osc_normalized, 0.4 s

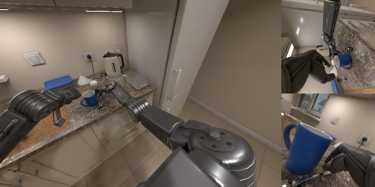R 769 -122 23, 26 41 -88, 86 32 40, 0, tips 13 32 104, 14 47 105, 5 37 62, -9 34 56, -18 33 50. L 593 8 193, 70 18 -69, -30 95 -5, 12, tips 13 -22 104, 13 -57 106, 5 -36 63, -8 -33 55, -18 -33 50. Camera 123 -52 517, 60 -47 -65, -61 -79 0

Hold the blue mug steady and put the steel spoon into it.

[-0.017, -0.047, -0.028, -0.078, -0.057, 0.001, 0.99, 0.000, 0.000, 0.000, 0.000, 0.000, 0.000, 0.000, 0.000, 0.000, 0.000, 0.000, 0.000, 0.000, 0.000, 0.000, 0.000, 0.000, 0.000, 0.000, 0.000, 0.000, 0.71, 0.000, 0.000, 0.000, 0.000, 0.000, 0.000, 0.000, 0.000, 0.000, 0.000, 0.000, 0.000, 0.000, 0.000, 0.000]
